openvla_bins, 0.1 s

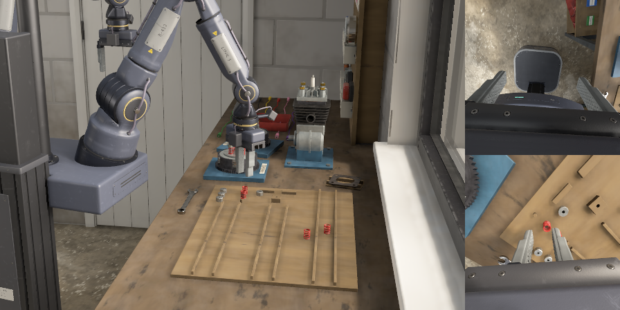R 33 41 1778, -1 95 32, 63 25 -74, 29. L -348 -266 2014, 0 95 31, 94 11 -31, 110. Base. Camera 668, 0 -95 -31

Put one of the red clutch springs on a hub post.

128 133 128 128 126 127 66 128 128 128 128 128 128 255 128 128 128
